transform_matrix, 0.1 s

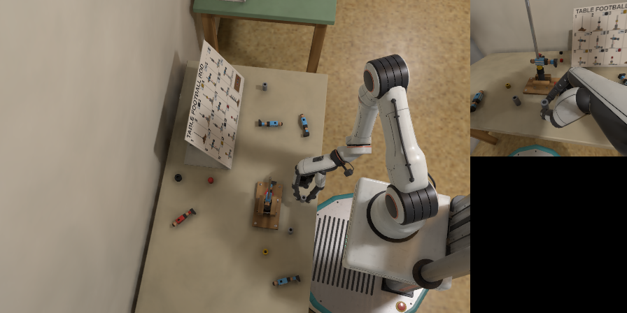R 341 -68 60, 4 63 -77, 100 -5 1, 3, tips 21 47 176, 23 82 178, 9 62 98, -14 57 88, -30 57 79. Base. Camera 404 454 1759, 12 -34 -93, -97 -25 -4
matrix: 0.032 0.999 0.036 0.341 0.773 -0.048 0.633 -0.068 0.634 0.007 -0.773 0.060; gripper: 0.003; thumb: 0.021 0.047 0.176; index: 0.023 0.082 0.178; middle: 0.009 0.062 0.098; ring: -0.014 0.057 0.088; little: -0.030 0.057 0.079
base: 0.000 0.000 0.000

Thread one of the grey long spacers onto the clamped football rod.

matrix: 0.030 0.999 0.034 0.354 0.770 -0.045 0.636 -0.075 0.637 0.007 -0.771 0.110; gripper: 0.000; thumb: 0.023 0.065 0.171; index: 0.026 0.065 0.172; middle: 0.009 0.062 0.094; ring: -0.014 0.058 0.084; little: -0.030 0.058 0.076
